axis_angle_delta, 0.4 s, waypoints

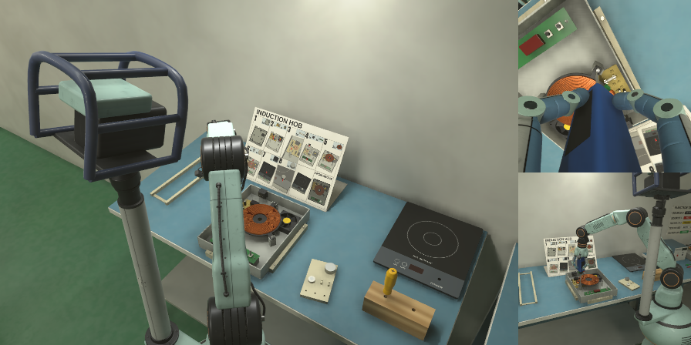R 438 367 193, 5 4 -100, 87 49 6, 36, tips 0 -27 145, 15 9 143, -27 19 146. Base. Camera -406 -379 1201, 62 45 -64, 55 -83 -4

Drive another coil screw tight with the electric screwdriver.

position: 0.1 0.0 -0.7; rotation: 0.80 -0.58 0.14 0.2; gripper: 2.1; thumb: 0.0 1.7 -0.6; index: -1.1 -0.8 -0.7; middle: 1.9 -2.1 -1.0
base: 0.0 0.0 0.0
